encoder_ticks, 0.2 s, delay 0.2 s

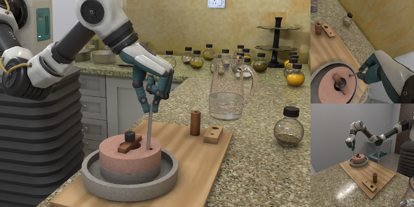R joints 54 36 80 43 -99 -18, 585 -447 184, -2 -1 -100, 96 27 -2, 0, tips 15 35 125, 16 52 126, 6 44 64, -10 42 56, -22 42 51. Torso joints 314. Base. Camera 750 -1111 404, -22 93 -30, 97 24 1
2666,2455,2962,2539,924,1847,0,15,35,125,16,52,126,6,44,64,-10,42,56,-22,42,51,314,0,0,2048

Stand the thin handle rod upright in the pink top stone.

2635,2487,3002,2588,961,1870,0,16,41,123,16,51,125,6,44,67,-10,41,59,-21,40,54,314,0,0,2048
